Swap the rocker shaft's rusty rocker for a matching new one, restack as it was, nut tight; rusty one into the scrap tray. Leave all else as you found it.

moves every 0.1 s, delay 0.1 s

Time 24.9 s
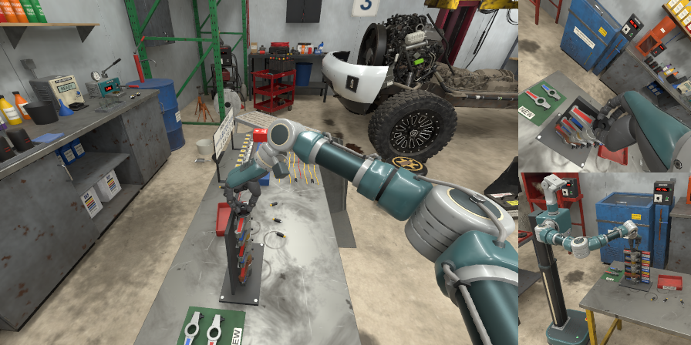C533 R489602364500600500401500485015t518531624i524560625m499561624r490543556l478542551e564564312

R499500502500480500500
R499500501t494537481m502479489
hold
hold
Rt500531486i496486495m497480492
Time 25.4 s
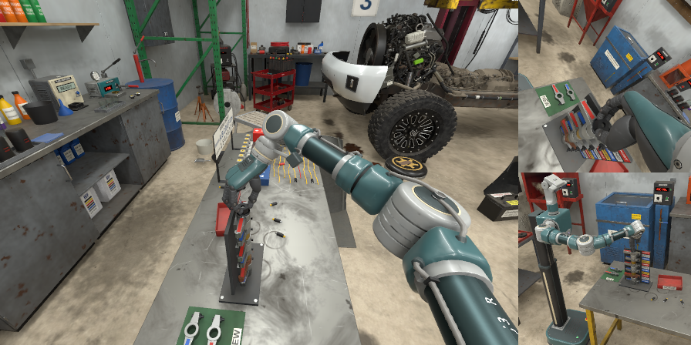C533 R489601364499600500408499462016t512532623i526559624m510567626r490543556l478542551e559564314

R497500502500501499500t502513496i498496498m497490497
R496500502500502499500t505499501i500502501m498498500
R496500502500504499500t505498500i500503500m500499499
R497500502499510499500t502499500i500503500m500501500
R499500500499519499500t500499499i499502499m500502499
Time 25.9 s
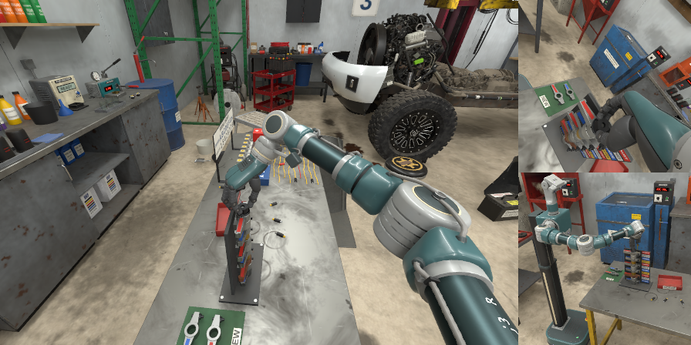C533 R489601365499600500406499466022t515528624i527563625m509567626r490543556l478542551e560564313

R500499499500534499500t499497500i499503500m500504500e533497490
R499499498500547500500t500491500i499509500m499508500r500499502l500499501e540487487
R499499498500550501500t500490500i498510500r500498506l501498505
R499499497499547501500t500494501i497509500m498503500r500499504l500498504e523476489
R498500497499543501500i498503501r500497504l501499506
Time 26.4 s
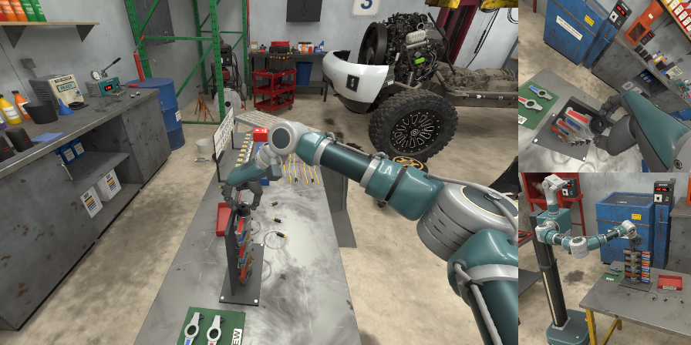C533 R489601364500600500406500535041t515519624i525574625m508576626r490541560l478540554e577557306

R497499498500542500500t500501500i499499500r500498504
R497499498500541500500i500498500l501500504e495475499
R498499498500542500500l500500502
R499500499500545501500r500500502
R499500499500548500500r500501501e472485508
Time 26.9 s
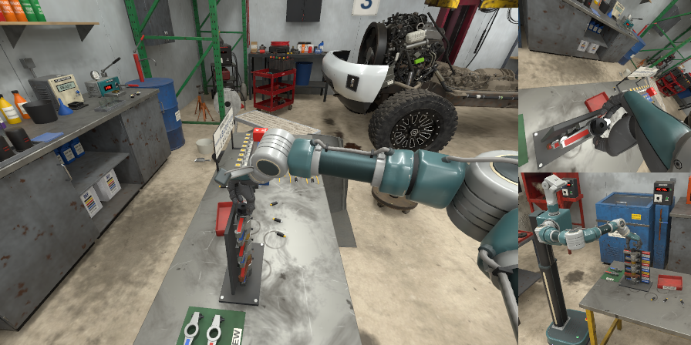C533 R489601364500600500458500591041t515519624i524575625m506575626r490539564l479539559e574545306

R498500499500552500500r500501501
R498499499500556500500r500501501e453490512
R498500499500558500500
R499500498499558500500
R499501498499558500500e447507507
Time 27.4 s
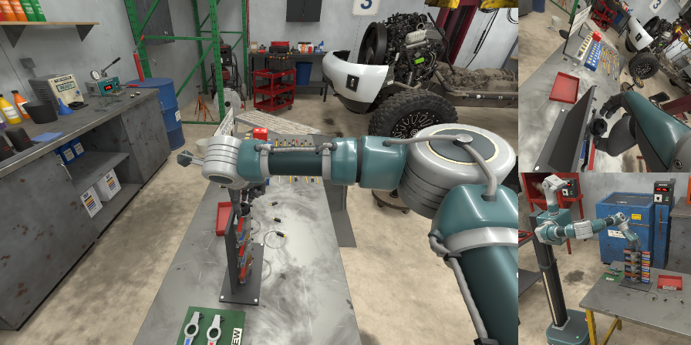C533 R489601365499600501561500579041t515519624i524575625m506575626r490540566l479539559e551541312

R499501497499556499500e445506504
R498500497499546499500
R499500497499533500500e470517503
R500500498499518500500
hold
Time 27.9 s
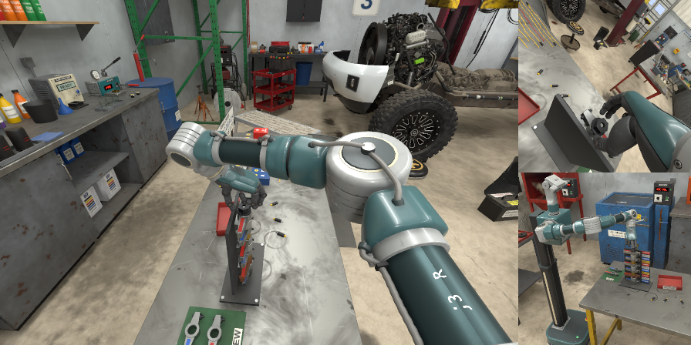C533 R489601364500600500598500520041t515519624i524575625m506575626r490540566l479539559e533546313

R500500498500501500500
hold
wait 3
Rt500502500i500497500m500497499
Rt500504500i500495500m500494499
Rm500495500
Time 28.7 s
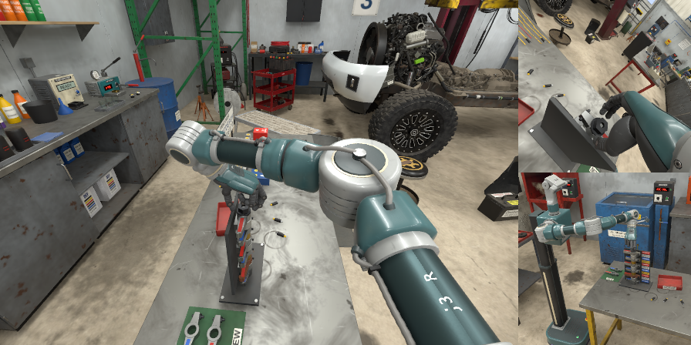C533 R489601364500600500598500518038t515520624i524573625m506573625r490540566l479539559e532546313

Rt500503500i500495500m500496500
Rt500503500i500495500m500496500
Rt500503500i500495500m500495500
Rt500503500i500495500m500496500
Rt500503500i499500500m500496500
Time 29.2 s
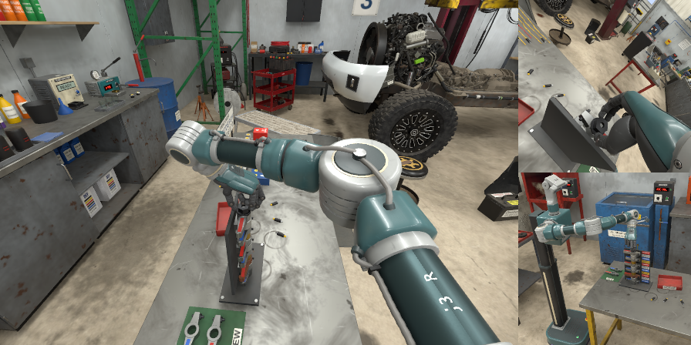C533 R489601364500600500598500518025t515525624i524565626m506565625r490540566l479539559e532546313

Rt500501500m500495500
Rt500501500i499497500m500499500
Rt501507499i500493499m500498499r500500498l500500499
Rt501511498i500492498m500496498r500500497l501500497
R499500498500498500500
R498500499500491500500t501512497i499493498m499494498r500500497l501501497
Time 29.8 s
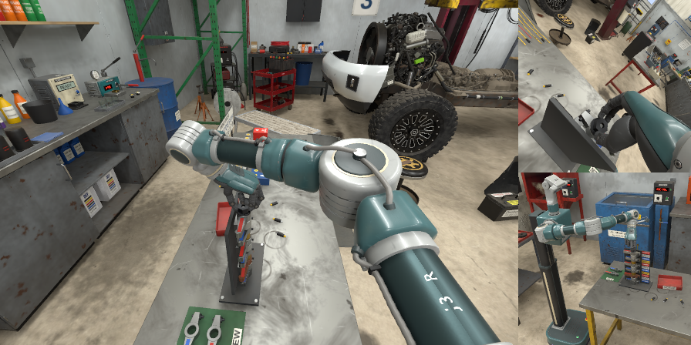C533 R489601364500600500598500519022t515527624i524564625m507564625r490540563l479539557e533546313

R498500500500482500500r500500497e511489498
R498500500501465500500r500500497l500500498
R499500500501450500500t500510498r500500497l500500498e540485497
R499500500500444500500m501493497l500500498
R499500500500443500500m501494498r500501497l500501498
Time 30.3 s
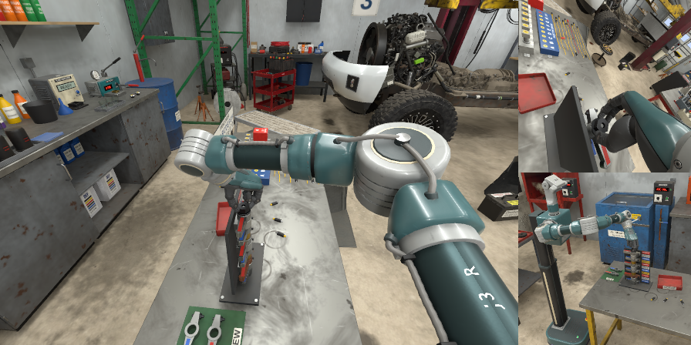C533 R489601365500600500555500584021t515527624i524563625m506563625r491540559l479540553e548540312

R499500500500442500500t500511497l500501498
R499500499500443500500t500514497m500494498
R499500499500445500500t500516495i499494498m500493497r499501499l500501498e544511489
R499500500500448500500i499493498r499501499
R500500500501452500500
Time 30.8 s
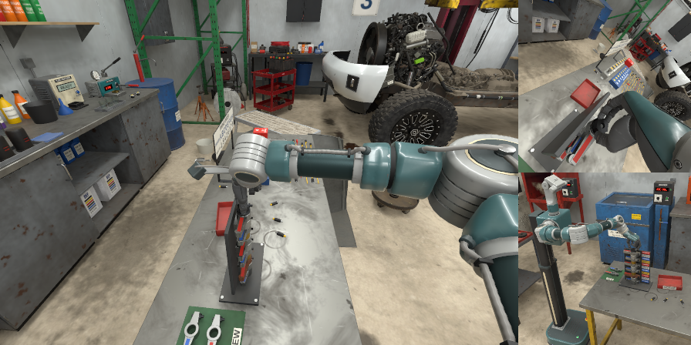C533 R488601364501600500458501591021t515527624i525562625m507563625r490542557l478542551e572544307

R500500500501456501500i498493498r500501499
R500500500500459501500
R500500501499459500500
R500500501499459500500e492517506
R500501501500458500500
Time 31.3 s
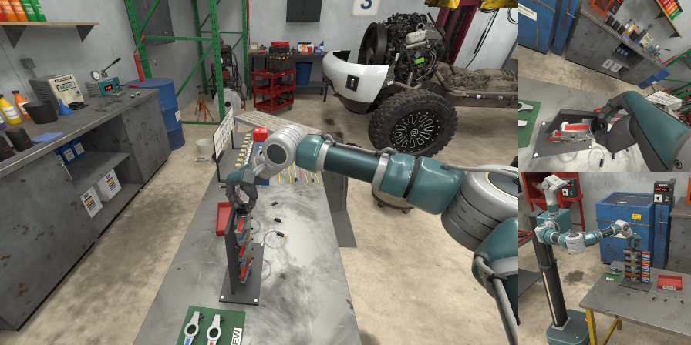C533 R489601364500600500409500543021t516527624i524563625m507563625r490542556l478542551e577553307

R500501501500455500500
R500501501499451500500e464517514
R499501501499447500500t497515496m499492497r500501500
R499501500499445499500
R499501499499452499500
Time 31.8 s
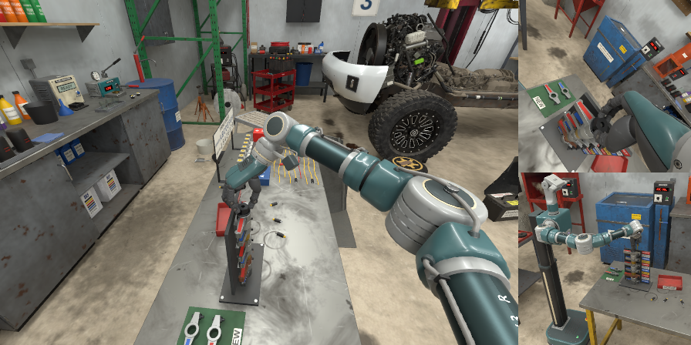C533 R489602365500600501416500446021t518528624i524564626m506564625r490543556l478542551e556561314

R499501499499463499500t495513496i498490497
R499501499499479500500
R499501499499492499500
hold
hold
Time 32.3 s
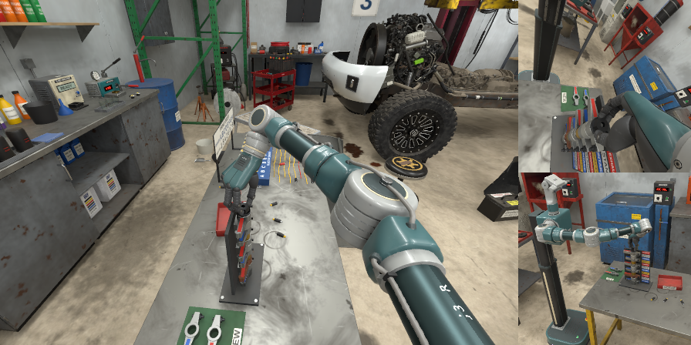C533 R489601365499600500433500426021t516528624i524564625m506564625r490543556l478542551e541560315

Rt497511497i499492498m500492497
R499501499499501500500t499505499i500497499m500497499
R498501499499502500500t500499500i500501500m500501500
R498501499500504499500t500499500m500501500
R499501499500510499500t499498500i499501500m500501500
R499500498499519500500t499498500i499501500m500502500
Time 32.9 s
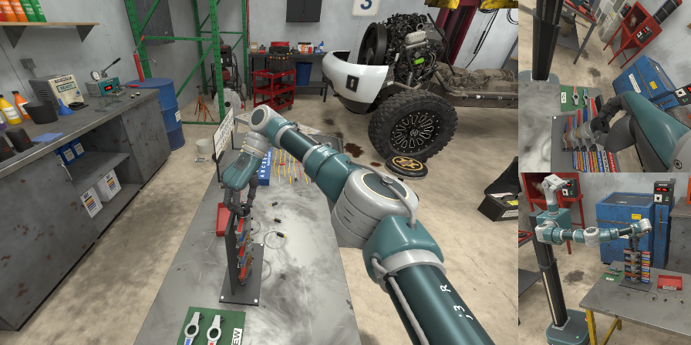C533 R489602365500600501430500429024t517527624i525566626m506566625r490543556l478542551e544560315

R499500498499535500500t499495500i499504500m500505500
R499499499500549500500t499493500i499509499m500508500r500500503l500499501
R500498498500555501500i499508499r500498506l501498505
R499498497499556501500i500504500r500498504l501497505
R497499497499551501500r500498505l500499506
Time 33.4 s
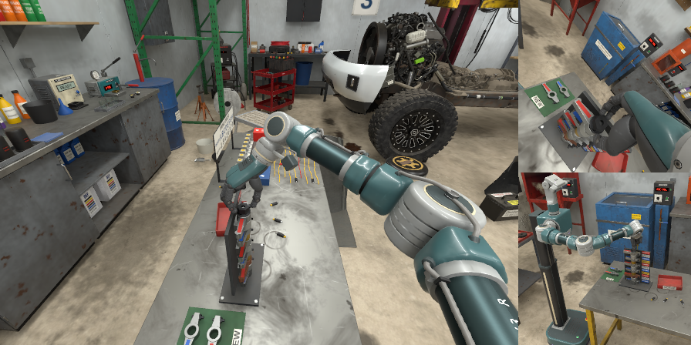C533 R489602365501600501400501496040t515520624i523576625m506574625r490542560l479540554e571563309

R496499497500545501500r500499505
R497500498500541501500i500499500e511445490
R498500499500540501500l501500502
R501498500500542501500
R499500498500542501500e493494502
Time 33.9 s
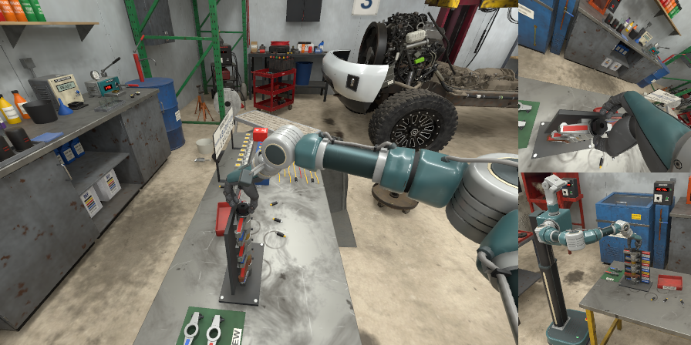C533 R489601365500600500428500570041t515519624i524575626m506575625r490540566l479539559e576542305

R499500499500546500500e487513509
R499500500500551500500
R498499499500555501500
R497499498500557500500e453493513
R498500498499558500500
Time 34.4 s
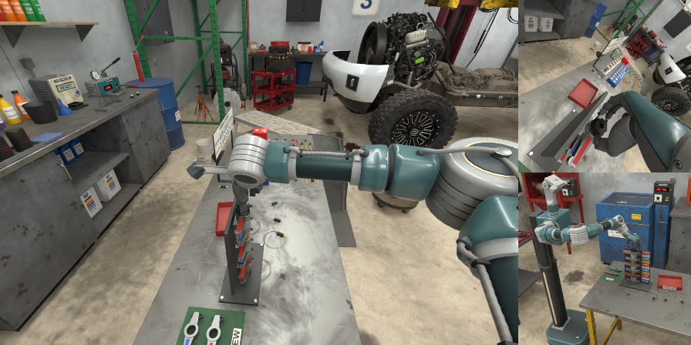C533 R489601365499600500510500599041t515519624i524575626m506575625r490540566l479539559e562543310

R499500498499558500500e445496509
R499501498499558499500
R499500498499558499500e446506503
R498501497499557500500
R499500497499555500500e450514499
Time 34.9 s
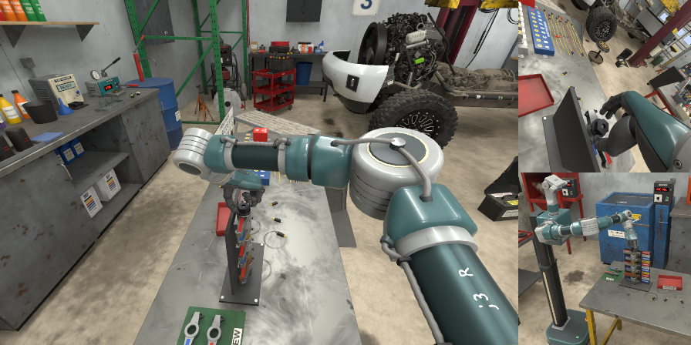C533 R489601365500600501592500539041t515519624i524575626m506575625r490540566l479539559e535544313

R499502497499545500500e456505495
R499500498499533500500e464497492
R500498498500518500500
R500499498
hold
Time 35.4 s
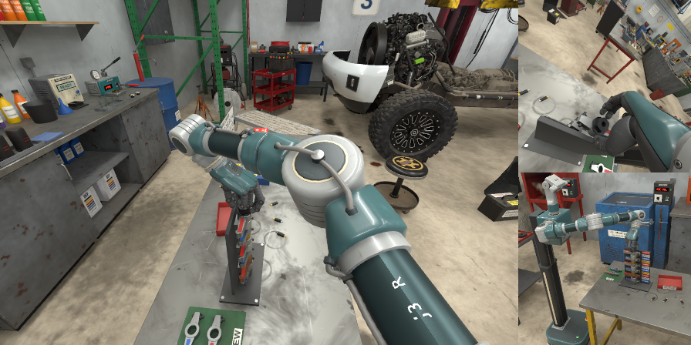C533 R489601365500600500598500478041t515519624i524575626m506575625r490540566l479539559e521545311

hold
hold
hold
Rt500504501i500494500m500495500
hold
Rt500504500i500494500m500495500
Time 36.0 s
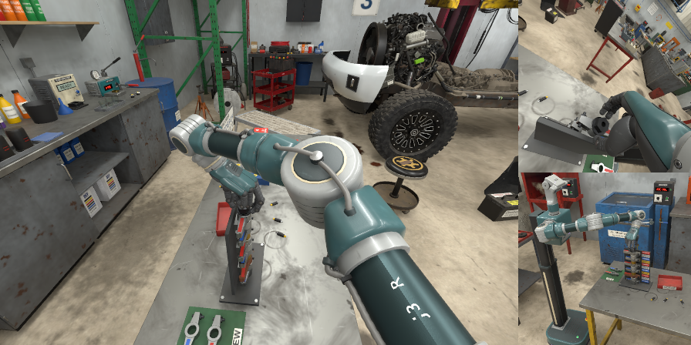C533 R489601365500600500598500479034t515522625i524570626m506571626r490540566l479539559e521545311

Rt500505500i500494500m500495500
Rt500505500i500494500m500495500
Rt500505500i500494500m500495500
Rt500505500i500499500m500499500
Rt500503499i499497499m500498499
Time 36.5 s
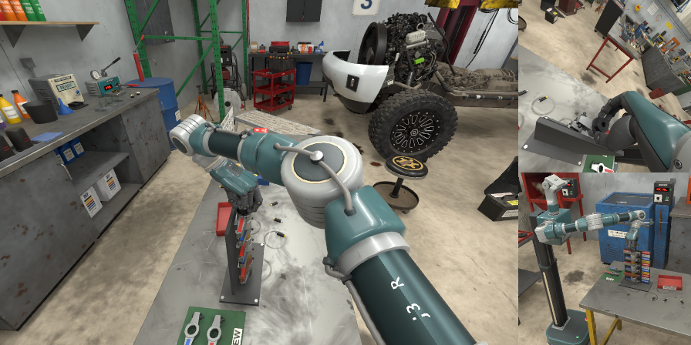C533 R489601365500600500598500479024t515527625i524565626m506566626r490540566l479539559e521545311

Rt500509497i499494498m500495498r500500498l500500499
Rt501514496i499491497m500492497r500500497l500500497
R500499498500496500500t501516496m500492497
R501499498500488500500t501515496i499491498m500492497r500500497l501500497e510500503
R501500499500474500500r500500497e525503505
R501499500501457500500l501501498
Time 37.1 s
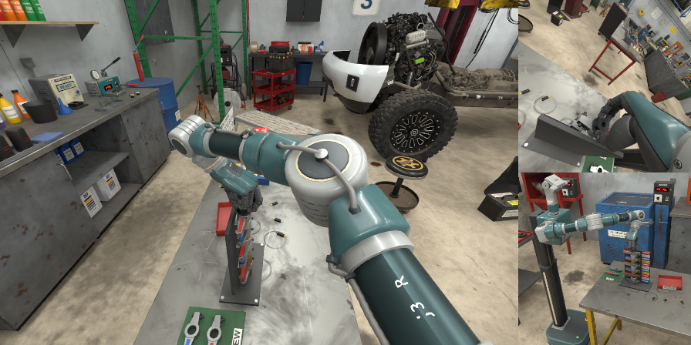C533 R489601364500600500600500492021t516528624i524563626m506565625r490540562l479540556e527544312

R501498500501446500500r500500497l500500498
R500498499500443500500
R500499500500443500500t501516495r500501497l500500498
R501498500501443500500
R501498500501443500500
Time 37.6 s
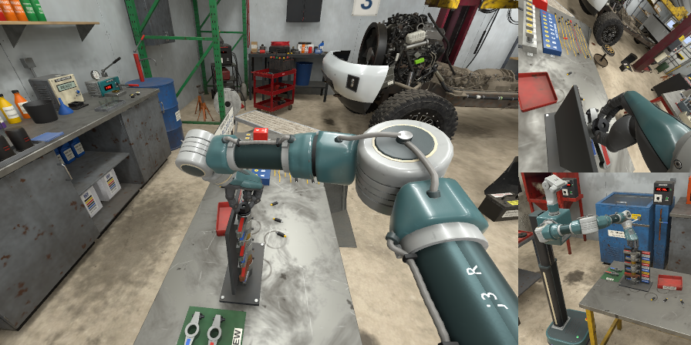C533 R489601365500600500561500579020t516528624i524562626m506564625r491541558l479540553e552539311

R501498500500443500500i498494498r499501498l500501499
R501498501500444500500e548508488
R501498501501447500500
R501498501501451500500
R501499501500455500500
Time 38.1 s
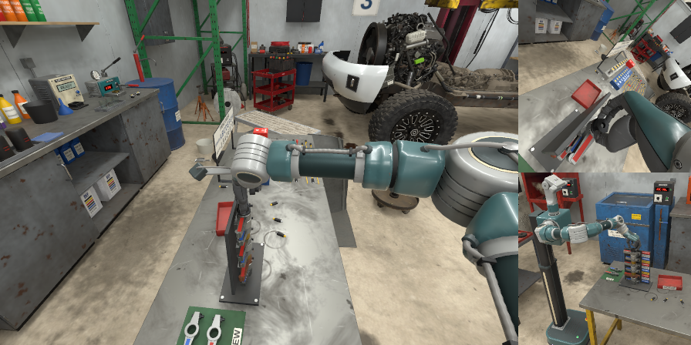C533 R489601364501600500457501590021t517528624i524563626m506564625r490542556l478541552e574544306

R501499502500458501500t498516496m500494498r500501499l500501499
R501499502500459501500
R501499502500459500500e497518504
R501499502500459500500
R500499502500457500500t496515495i499491497r500501500e482519509
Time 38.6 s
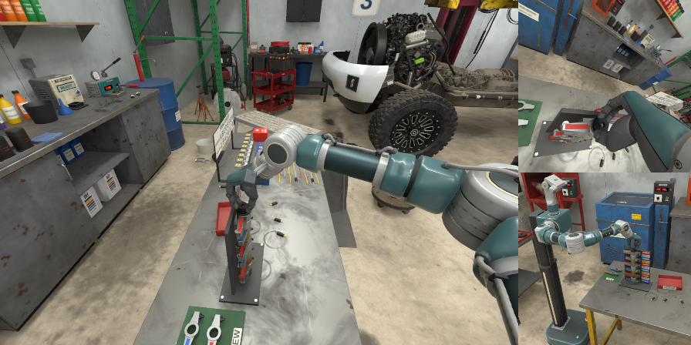C533 R489601364501600500406501534021t518528624i524564626m506564625r490543555l478542551e576554307

R500499502499454501500
R500500502499450500500
R500500502499446500500
R499499501499448500500e433498513
R499499500499458500500
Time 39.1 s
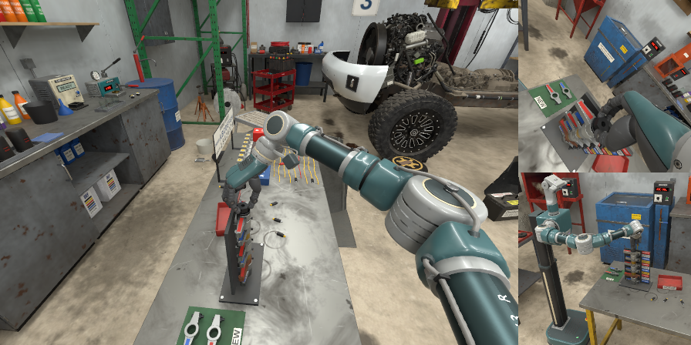C533 R489601365500600500416500446020t517529624i525564626m506565626r490543556l478542551e552560314

R499499500500471500500
R499499500500486500500
Rt496513496m500491496
hold
hold
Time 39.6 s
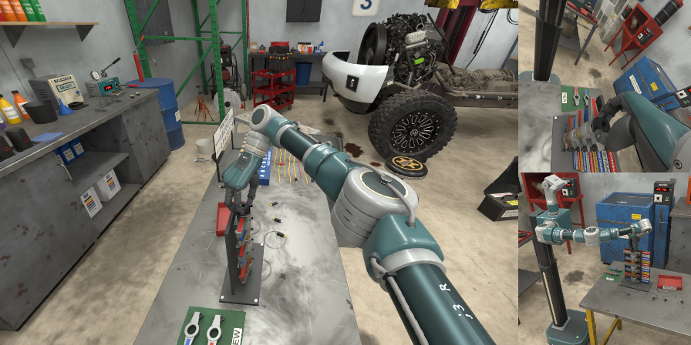C533 R489601365499600500433499426020t515530624i525564626m506566625r490543556l478542551e541559315

Rt499508498i499494498m500494498
Rt500501500i500499500m500499500
R498499500500502500500t500499500i500501500m500501500
R498499499500504500500t500499500i500501500m500501500
R498500499500510500500t500498500i499502500m500501500
R499500499500519500500t500497500i499502500m500502500
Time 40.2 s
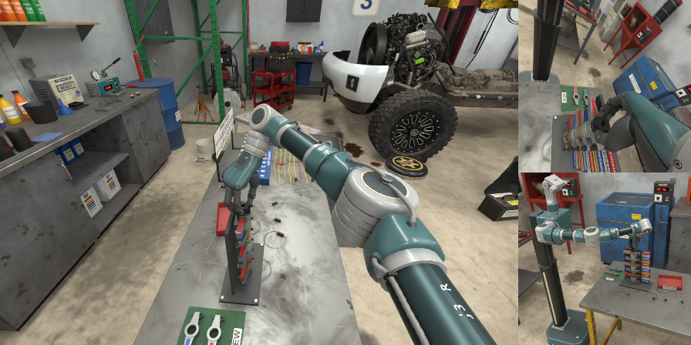C533 R489601365500600500430500428025t516528624i526567626m506568626r490543556l478542551e544559315

R500499499500534500500t499492500i499508499m500507500r500498502l500499502
R500499499500547500500i499509499m500509499r500499504l500499503
R500499498500554500500i498507499m500505499r500498507l501498506
R498498498500555501500i499501500m500501500l500499504
R497498498500550501500t500499500r500500504
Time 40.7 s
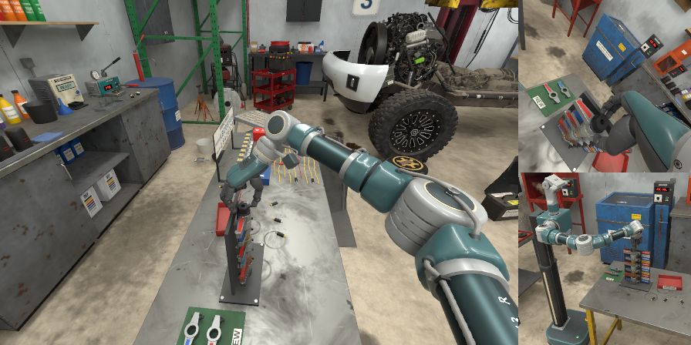C533 R489601365501600500400501495041t515520624i524577625m507576625r490541561l478540555e570561309

R497499498500544501500r500500502l500500502e523457487
R498500499500542501500r500500502
R499498499500541501500r500500502
R498500498500540501500r500500502l501500501
R498500499500540500500r500499501e490483500
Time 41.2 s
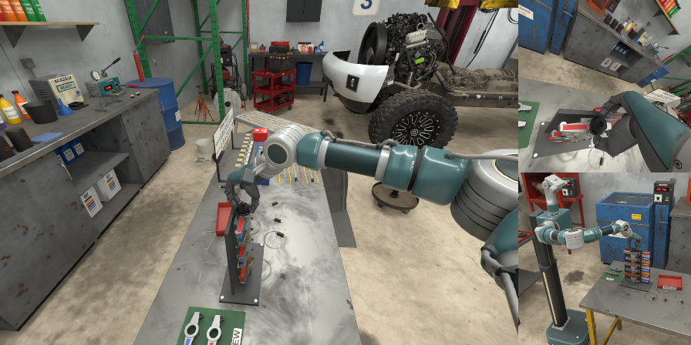C533 R489601365500600500427500569041t515520624i523575625m506575625r490541565l478540558e576542305

R498500499500544500500r500499501e487505507
R499499499500549500500l500499501
R499499500500553501500
R498499499500556500500
R498500499500557500500
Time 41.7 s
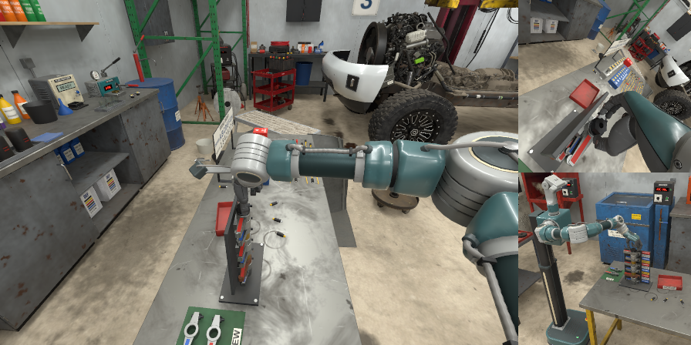C533 R489601365499600500506500600041t515520624i524575625m506575625r490540566l478539559e562541309

R498500499500558499500e446499510
R499500498499558499500e443500507
R499500498499558500500
R499500497499558500500
R499501497499557500500e449518500
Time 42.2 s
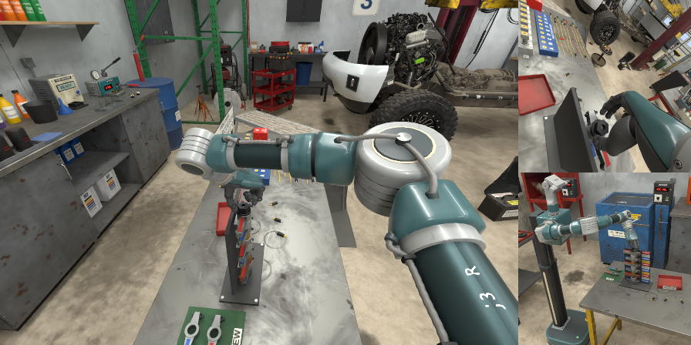C533 R489601365500600501590500543041t515520624i524575625m506575625r490540566l478539559e536544313

R499501497499547500500e454508497
R499500497499535500500e462497493
R500498498500520500500
hold
R501500498500501500500
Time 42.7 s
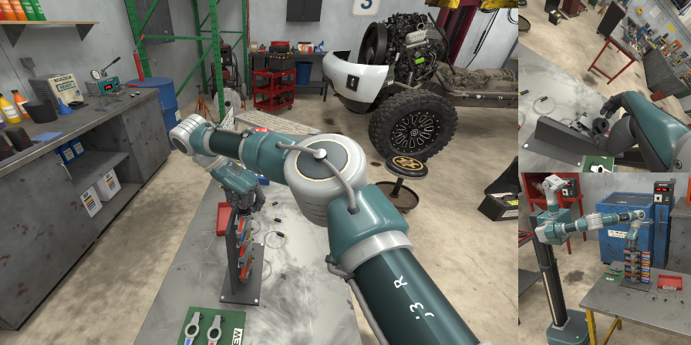C533 R489601365500600500598500479041t515520624i524575625m506575625r490540566l478539559e521544311

hold
Rt500501500i500499500m500498500
Rt500504500i500495500m500495500
Rm500495500
R500500499t500504500i500495500m500495500
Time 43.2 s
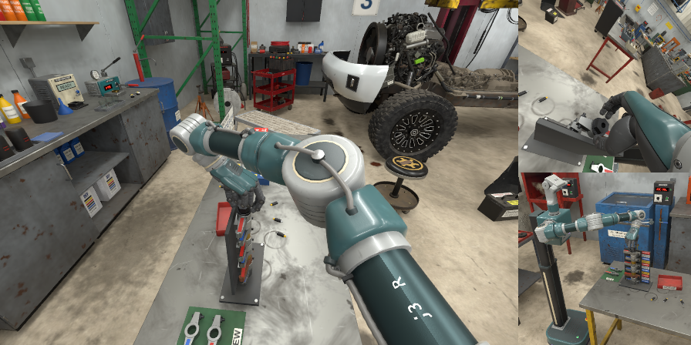C533 R489601365500600500598500479035t515522624i524572625m506572626r490540566l478539559e521544311

Rt500503500i500495500m500495500
Rt500503500i500495500m500495500
Rt500503500i500495500m500494500
Rt500503500i500495500m500494500
Rt500504500i500495500m500500499
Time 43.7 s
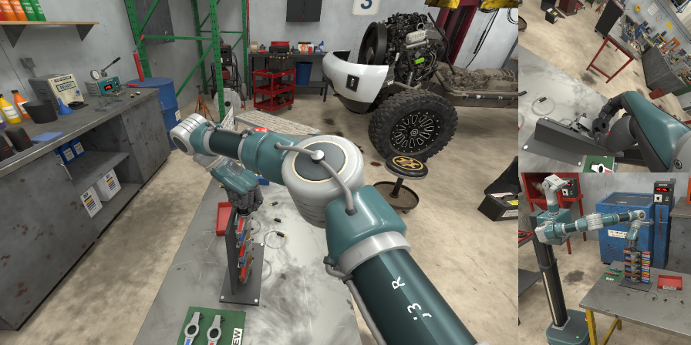C533 R489601365500600500598500479024t515526624i524565625m507565626r490540566l478539559e521545311

Rt500499500i500495500
Rt500503499i500499499m500496498
Rt500509498i499497498m500492498r500501498l501500499
Rt501512497i499496498m499491498r500500497l501500497
R499500497500494500500i499495499r500500497
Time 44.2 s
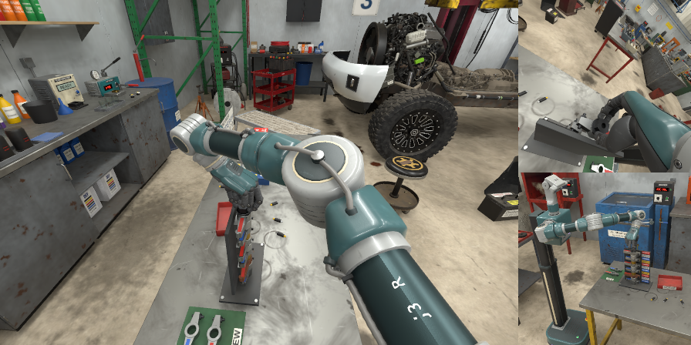C533 R489601365500600500598500479022t515527624i524562625m507564625r490540565l479539559e521545311

R499500497500484500500r500500497l501500497e514499503
R500500497500468500500t500511497r500500497l501501497e530503506
R500499498500453500500t498513497i499493498m500492497r500500497
R499499498501445500500t497515496m500492497r500500497l500500498
R500499498501442500500r500500497l500500498e549483497
